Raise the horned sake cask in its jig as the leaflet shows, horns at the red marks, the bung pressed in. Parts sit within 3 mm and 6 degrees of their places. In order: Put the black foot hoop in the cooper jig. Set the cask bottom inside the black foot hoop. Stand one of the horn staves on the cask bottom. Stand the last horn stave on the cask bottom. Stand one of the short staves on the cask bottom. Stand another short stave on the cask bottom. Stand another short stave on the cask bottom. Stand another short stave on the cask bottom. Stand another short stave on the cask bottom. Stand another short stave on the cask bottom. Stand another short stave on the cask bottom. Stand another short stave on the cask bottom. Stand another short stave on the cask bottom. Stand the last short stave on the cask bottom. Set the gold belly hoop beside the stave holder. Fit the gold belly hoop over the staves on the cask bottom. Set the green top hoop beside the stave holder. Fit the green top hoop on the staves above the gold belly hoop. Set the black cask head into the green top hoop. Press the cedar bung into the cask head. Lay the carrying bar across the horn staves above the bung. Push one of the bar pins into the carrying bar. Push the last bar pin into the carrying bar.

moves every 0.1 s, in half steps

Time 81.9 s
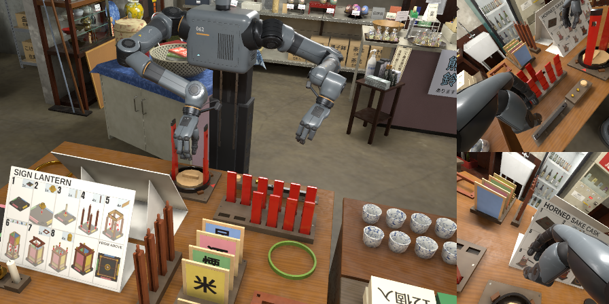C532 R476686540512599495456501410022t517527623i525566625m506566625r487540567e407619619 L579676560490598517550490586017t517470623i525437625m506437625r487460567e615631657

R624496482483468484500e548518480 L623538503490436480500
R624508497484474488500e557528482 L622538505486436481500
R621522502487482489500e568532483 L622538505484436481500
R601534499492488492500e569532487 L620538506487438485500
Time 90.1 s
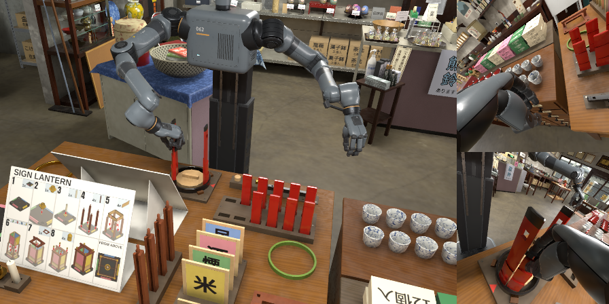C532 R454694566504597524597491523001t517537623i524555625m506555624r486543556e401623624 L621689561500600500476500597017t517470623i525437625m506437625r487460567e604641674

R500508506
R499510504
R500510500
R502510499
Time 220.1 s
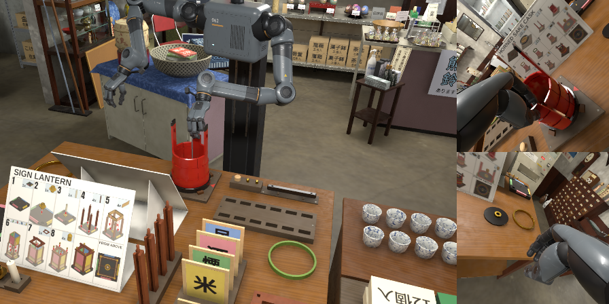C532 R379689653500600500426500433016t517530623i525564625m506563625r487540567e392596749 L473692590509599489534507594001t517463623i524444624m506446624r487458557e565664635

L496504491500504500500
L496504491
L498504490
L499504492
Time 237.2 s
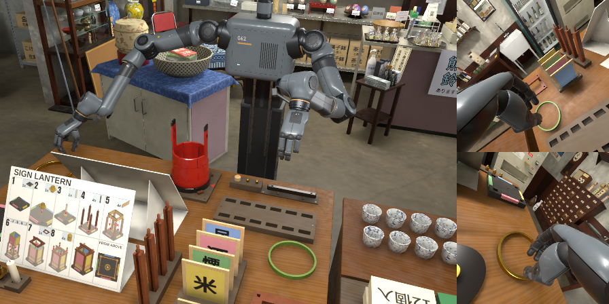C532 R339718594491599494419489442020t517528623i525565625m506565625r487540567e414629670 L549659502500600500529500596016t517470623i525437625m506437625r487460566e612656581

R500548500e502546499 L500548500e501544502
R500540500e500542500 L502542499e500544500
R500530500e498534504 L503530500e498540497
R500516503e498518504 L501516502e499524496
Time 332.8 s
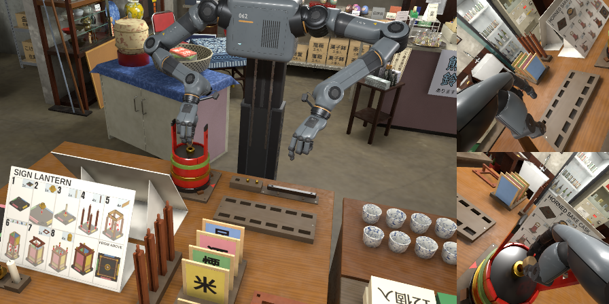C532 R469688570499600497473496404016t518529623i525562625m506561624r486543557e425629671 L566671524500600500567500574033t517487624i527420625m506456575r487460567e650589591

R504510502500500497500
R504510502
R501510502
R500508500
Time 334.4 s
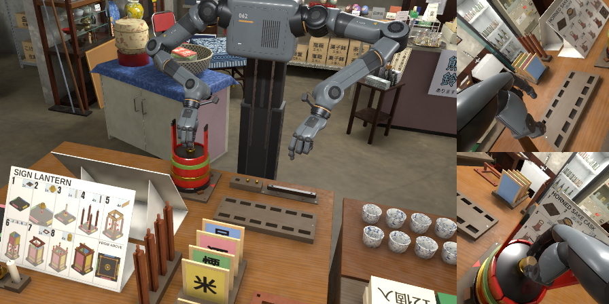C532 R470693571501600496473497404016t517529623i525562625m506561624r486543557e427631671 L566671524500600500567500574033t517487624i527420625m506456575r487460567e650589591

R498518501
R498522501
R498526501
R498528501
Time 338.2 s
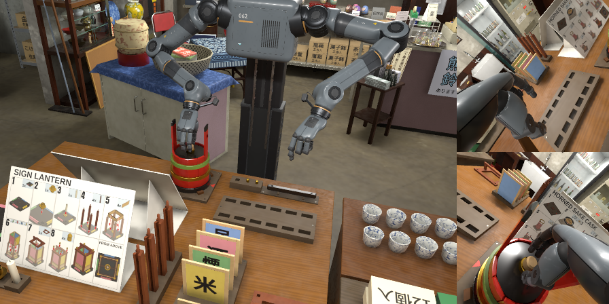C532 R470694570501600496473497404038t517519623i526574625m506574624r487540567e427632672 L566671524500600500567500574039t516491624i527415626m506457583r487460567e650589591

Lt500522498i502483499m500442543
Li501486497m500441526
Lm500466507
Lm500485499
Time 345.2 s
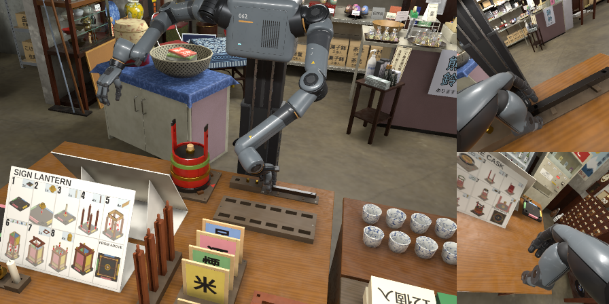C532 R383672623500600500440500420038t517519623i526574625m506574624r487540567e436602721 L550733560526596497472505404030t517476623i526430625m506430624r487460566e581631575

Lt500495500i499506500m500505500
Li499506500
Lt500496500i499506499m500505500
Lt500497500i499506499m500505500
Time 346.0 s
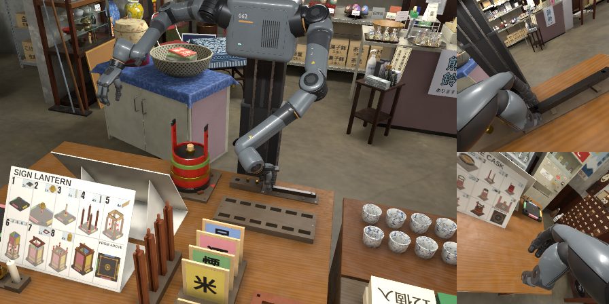C532 R382672623500600500440500420038t517519623i526574625m506574624r487540567e436602721 L550732560526596497472505404012t517470624i525441625m506441625r487460566e581631575

Lm500505500
Lt500493499i500505499m500503499
Lt502477493i499512497m500507496r500500498
Lt504465485i499517493m500513492r500500497
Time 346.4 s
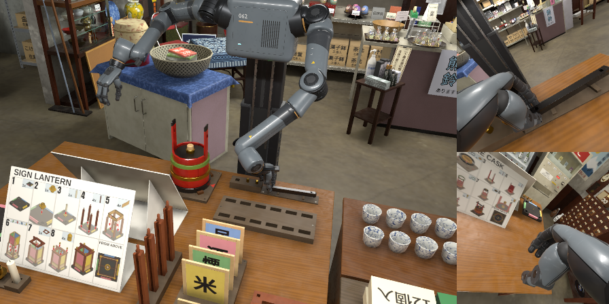C532 R382672623500600500440500420038t517519623i526574625m506574624r487540567e436602721 L550732560526596497472505404009t517469624i524443625m506444625r487460566e581631575

Lt505464483i498519492m500516491
Lt505464483i498520491m500517490r500500497
Lr500500497
hold
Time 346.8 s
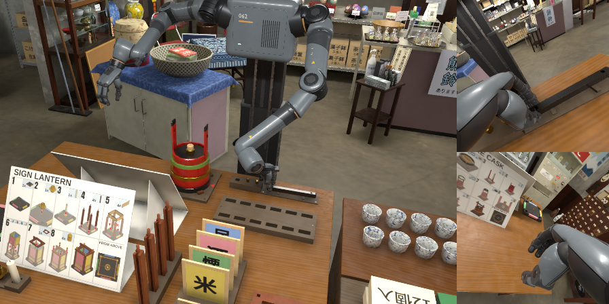C532 R382672623500600500440500420038t517519623i526574625m506574624r487540567e436602721 L550732560526596497472505404007t517467623i524443625m506444624r487460562e581631575

Lr500500497
hold
hold
L500492500r500499498e502490493
L500484500
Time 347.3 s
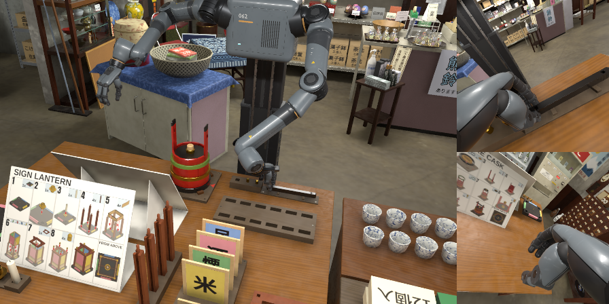C532 R382672623500600500440500420038t517519623i526574625m506574624r487540567e436602721 L550732560526596497472505404007t516467623i524443625m506444624r487459559e582630575

L502470499
L500458500500498500500i498521491m500517491r500499499
L498446497500490500500
L496442495500478500500
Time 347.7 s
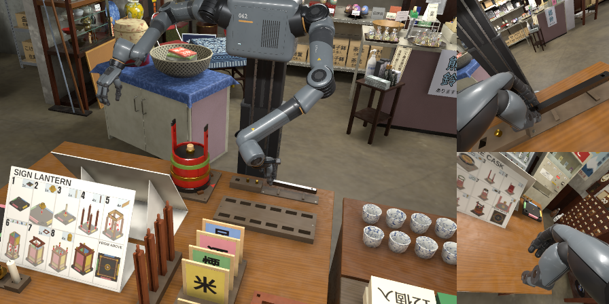C532 R382672623500600500440500420038t517519623i526574625m506574624r487540567e436602721 L550723560526596498475505403007t516467623i524443625m506444624r487458557e588625571

L494438492496456495500
L493436491492438493500e552464482
L491440489489430493500
L493448491488430494500
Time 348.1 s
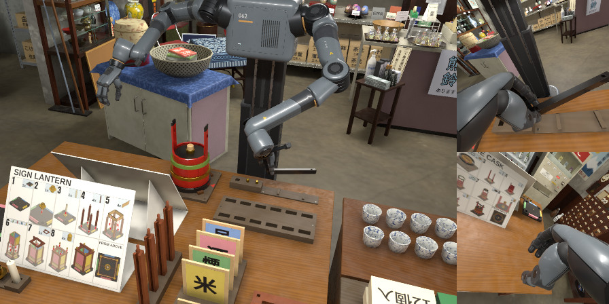C532 R382672623500600500440500420038t517519623i526574625m506574624r487540567e436602721 L548710558529596503515499401007t516467623i524443625m506444624r487458557e599618567

L493454491488430497500
L494456492486430498500
L494460492484428500500e574464510
L494462492486428501500
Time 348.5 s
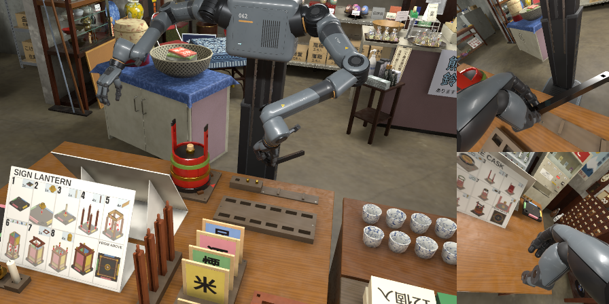C532 R383672623500600500440500420038t517519623i526574625m506574624r487540567e436602721 L547700556527596508563488423007t516467623i524443625m506444624r487458557e615611568

L495464491487430503500
L497466492487430506500
L495468494487430510500
L495470494489430511500
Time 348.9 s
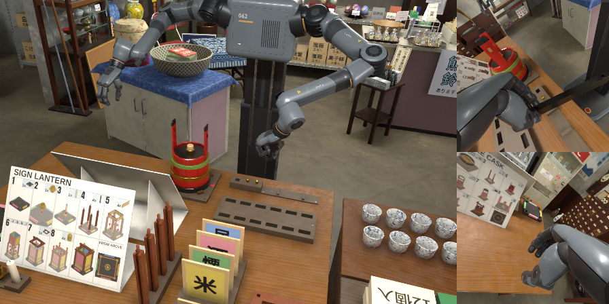C532 R382672623500600500440500420038t517519623i526574625m506574624r487540567e436602721 L545693555518598511593486467007t516467623i524443625m506444624r487458557e630604574

L497470492491430512500
L497472492493430513500
L495474494496430514500
L493474495498430517500t507465483i498521490m500516491r500499499
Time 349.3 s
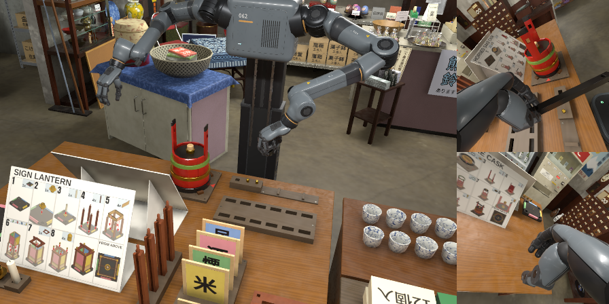C532 R383672623500600500440500420038t517519623i526574625m506574624r487540567e436602721 L544686553503599511598495519007t516467623i524443625m506444624r487458557e641601583

L495478497501430517500
L493480498502430516500
L492482496504430515500
L492482496506428513500
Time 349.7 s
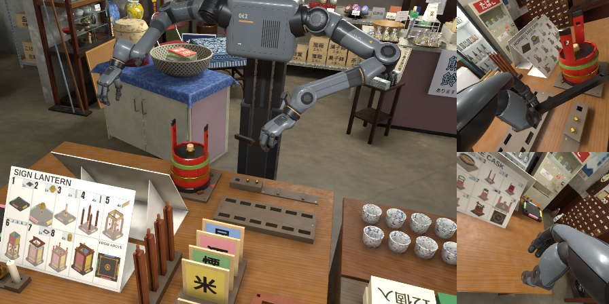C532 R383672623500600500440500420038t517519623i526574625m506574624r487540567e436602721 L541681552485598510575505566007t517467623i524443625m506444624r486457556e648610595

L492484496506428511500
L488488497506432508500
L480496501504444505500
L472504504501462502500e460564514
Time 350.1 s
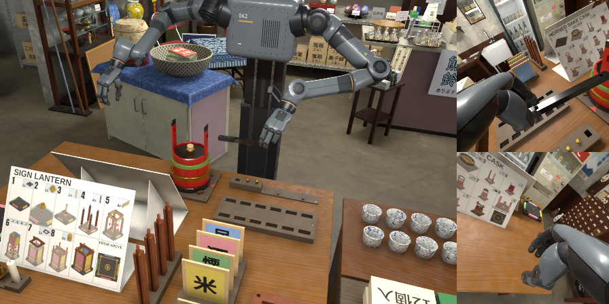C532 R383672623500600500440500420038t517519623i526574625m506574624r487540567e436602721 L538678552474596505536505593007t517467623i524443625m506444624r486457556e644627605

L474508505500480500500e468542502
L480508503e479524499
L490506503e489510499
hold
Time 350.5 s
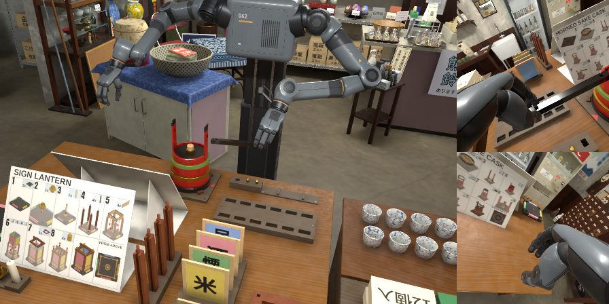C532 R382672623500600500440500420038t517519623i526574625m506574624r487540567e436602721 L534679553474596502527505596007t517467623i524443625m506444624r486457556e640633605

hold
hold
L497500500500500503500
L494500499501502504500
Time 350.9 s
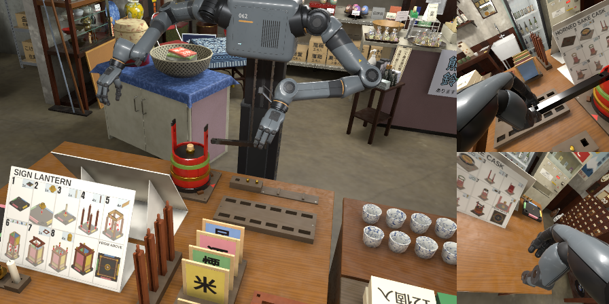C532 R383672623500600500440500420038t517519623i526574625m506574624r487540567e436602721 L533679553473596502527506596007t517467623i524443625m506444624r486457556e640633605

L490498500501504507500t505465484i498522489m500515492
L489498499499504508500
L489498499499504508500
hold
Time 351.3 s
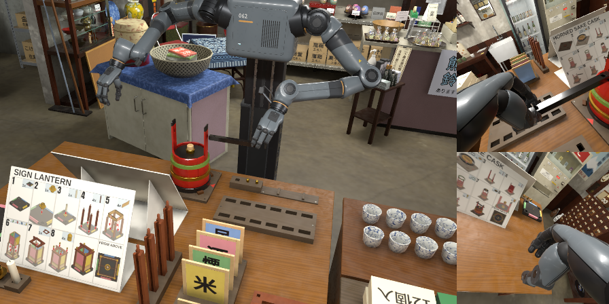C532 R383672623500600500440500420038t517519623i526574625m506574624r487540567e436602721 L531679553468595503530507595007t517467623i524443625m506444624r486457556e639633606

L497500500
hold
hold
hold
L498500501501498502500
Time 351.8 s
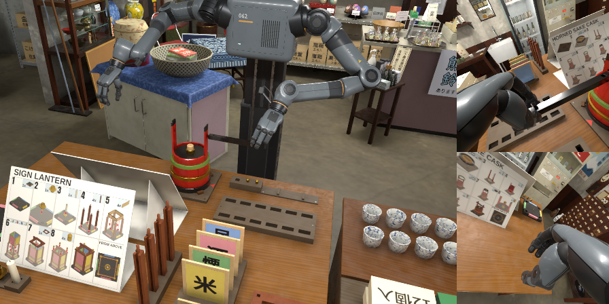C532 R382672623500600500440500420038t517519623i526574625m506574624r487540567e436602721 L530679553467594503530507595007t517468623i524443625m506444624r486457556e639633606

L496500501503496500500
L494500502503496498500
L491500502
L491500502
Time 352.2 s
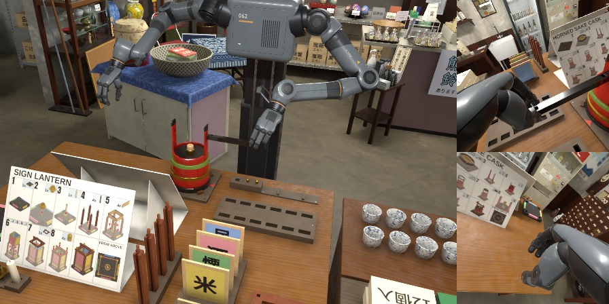C532 R382672623500600500440500420038t517519623i526574625m506574624r487540567e436602721 L529679553468595504528505596007t517468623i524443625m506444624r486457556e638635605

L491500502
L491500502
L492500503
L494500502
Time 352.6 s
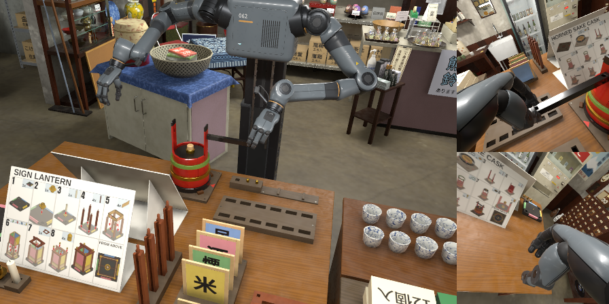C532 R383672623500600500440500420038t517519623i526574625m506574624r487540567e436602721 L527679553468595504528506596007t517468623i524444625m506444624r486457556e636636605

L494500502
hold
hold
hold
L496498501
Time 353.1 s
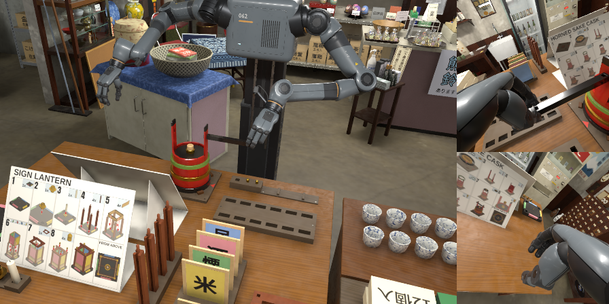C532 R383672623500600500440500420038t517519623i526574625m506574624r487540567e436602721 L526679554468595504528505596007t517468623i524444625m506444624r486457556e635636605

L487498503
L473500508
L463500511
L456500512e465518484
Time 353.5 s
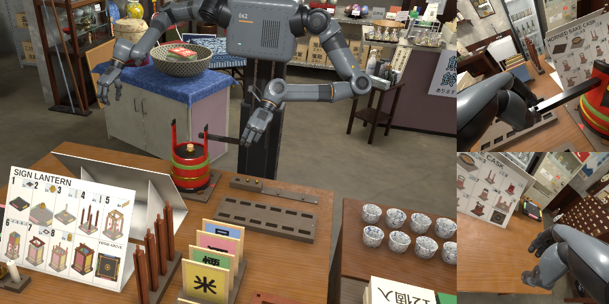C532 R383672623500600500440500420038t517519623i526574625m506574624r487540567e436602721 L520679555468595504528505596007t517468623i524444625m506444624r486457556e631640604

L454500513
L453498512
L454498513
L453500514t507465484i498522489m500514493
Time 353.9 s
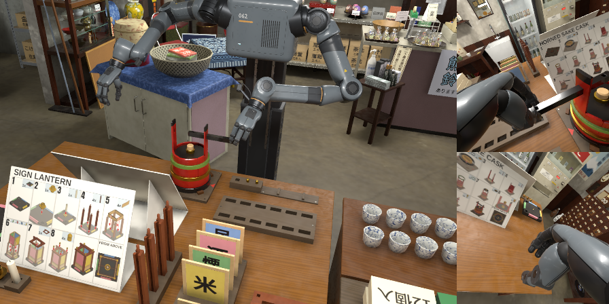C532 R383672623500600500440500420038t517519623i526574625m506574624r487540567e436602721 L510679558468595504528505596007t517468623i524444625m506444624r486457556e622644601

L453500514
L456498512
L460498511
L471500508
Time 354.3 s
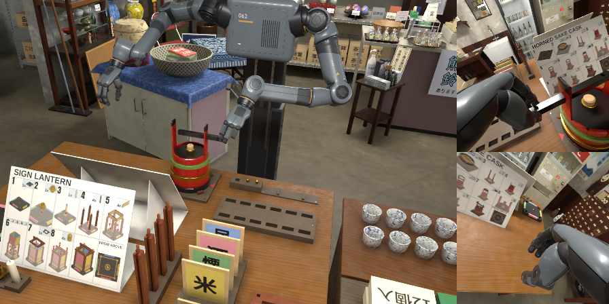C532 R382672623500600500440500420038t517519623i526574625m506574624r487540567e436602721 L501678561468595504528505596007t517468623i524444625m506444624r486457556e613647600

L482500506e485502491
Le494498492
hold
hold
L500500500
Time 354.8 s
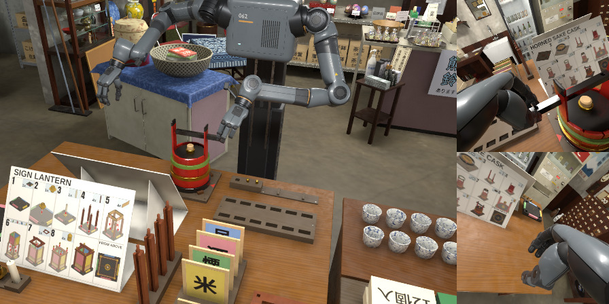C532 R383672623500600500440500420038t517519623i526574625m506574624r487540567e436602721 L499679561468595504528506596007t517468623i524444625m506444624r486457556e611648598

hold
L498498501
L497498500500502500500
L496498501499502498500
L494496502498502497500
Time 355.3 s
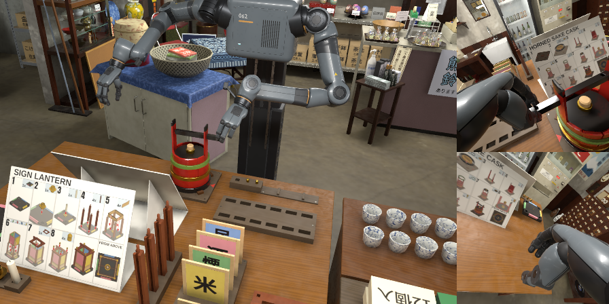C532 R383672623500600500440500420038t517519623i526574625m506574624r487540567e436602721 L498678562469595504529506596007t517468623i524444625m506444624r486457556e610647598

L490496503
L490498503
L490500503
L491500502
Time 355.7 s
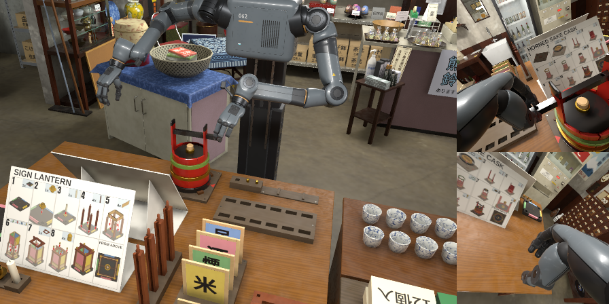C532 R382672623500600500440500420038t517519623i526574625m506574624r487540567e436602721 L496678562470595503529506595007t517468623i524444625m506444624r486457556e608648598

L491500502
L492498503
L494498502i498523488
L497500502
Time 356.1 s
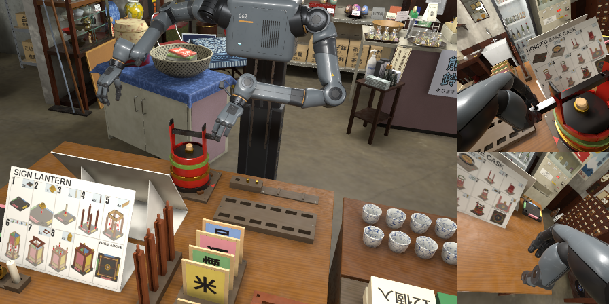C532 R382672623500600500440500420038t517519623i526574625m506574624r487540567e436602721 L495678562469595503529506595007t517468623i524444625m506444624r486457556e606648597

L498500501
hold
hold
L498500501
L494500502
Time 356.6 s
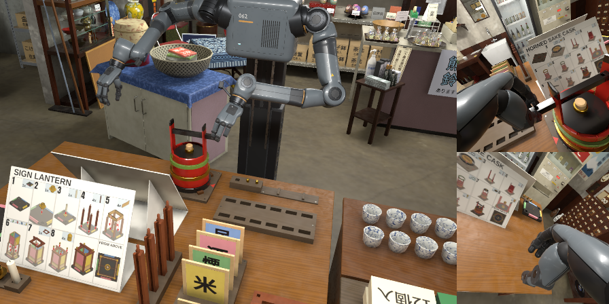C532 R383672623500600500440500420038t517519623i526574625m506574624r487540567e436602721 L494678563469595503529506595007t517468623i524444625m506444624r486457556e606648597

L490498503
L487498506
L485500504
L485500504
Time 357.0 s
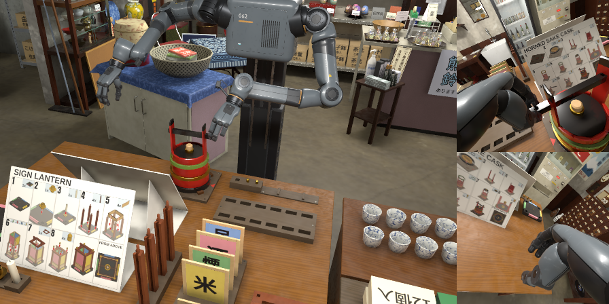C532 R382672623500600500440500420038t517519623i526574625m506574624r487540567e436602721 L491678564469595503529506595007t517468623i524444625m506444624r486457556e603649597

L490498503
L494500502t504473490i499518492m500510496
Lt501490498i499506498m500504499
Lt500501500i500499500m500499500
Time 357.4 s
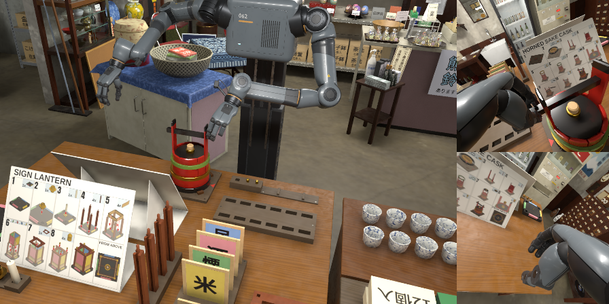C532 R382672623500600500440500420038t517519623i526574625m506574624r487540567e436602721 L490678564469595503529506595009t517469624i524443625m506444625r486457556e602649597

Li500498500
Lt500501499m500498499
Lt500501500i500498500m500498500
Lt500504500i501493500m500493500r500501502
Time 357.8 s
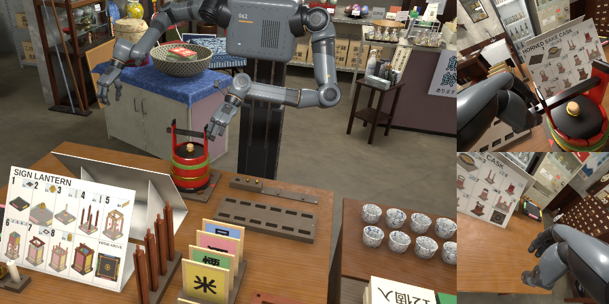C532 R382672623500600500440500420038t517519623i526574625m506574624r487540567e436602721 L490678564469595503529506595014t517471624i525440625m506441625r486457556e602649597

Lt500507500i501490500m500490500r500501505
Lt500504500i501492500m500492500r500501505
Lt500501500r500501505
Li500499500r500501505
